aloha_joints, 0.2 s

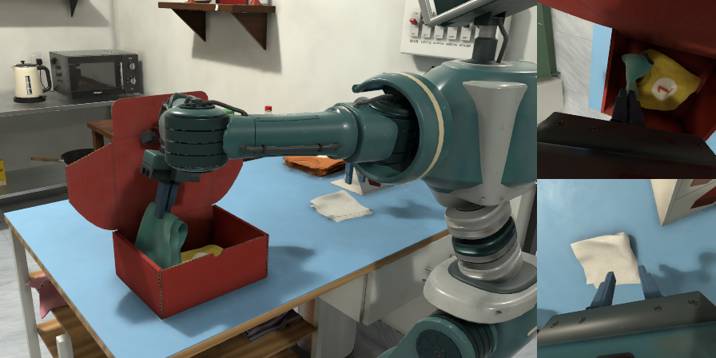R joints 78 47 -90 99 -99 81 -119, 470 -212 89, 1 4 -100, -16 -99 -4, 40. L joints 100 77 -104 108 77 -92 31, 410 446 167, 2 26 -97, 1 -97 -26, 3. Torso joints 408. Base. Camera -428 869 570, 72 -60 -33, -63 -78 3
[1.747, 1.342, -1.820, 1.881, 1.350, -1.607, 0.544, 0.03, 1.361, 0.824, -1.564, 1.727, -1.720, 1.414, -2.070, 0.37, 0.408, 0.000, 0.000, 0.000]

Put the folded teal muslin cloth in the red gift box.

[1.723, 1.336, -1.829, 1.887, 1.334, -1.581, 0.562, 0.00, 1.361, 0.824, -1.564, 1.726, -1.720, 1.414, -2.070, 0.37, 0.408, 0.000, 0.000, 0.000]
